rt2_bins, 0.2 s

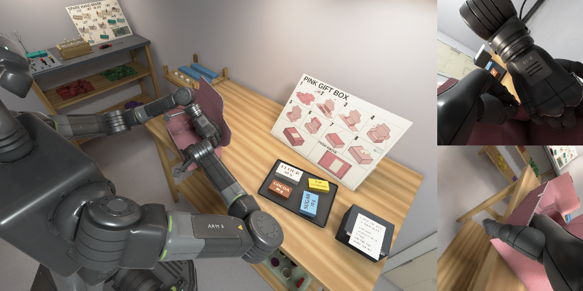R 419 -60 826, 26 -5 -96, 24 97 1, 20, tips 79 58 97, 25 143 98, 5 43 114, -10 38 110, -25 35 97. L 473 -101 909, 12 -22 -97, 35 92 -17, 0, tips 14 -39 125, 21 -47 125, 4 -46 123, -12 -47 122, -27 -49 109. Base. Camera 12 -473 1530, 56 41 -72, 58 -81 0

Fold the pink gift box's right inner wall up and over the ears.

0 126 133 150 120 114 127 207 128 128 128 126 128 128 128 127 127 128 128 128 128 128 128 128 128 128 128 128 128 255 128 128 128 128 128 128 128 128 128 128 128 128 128 128 128 128 128 128
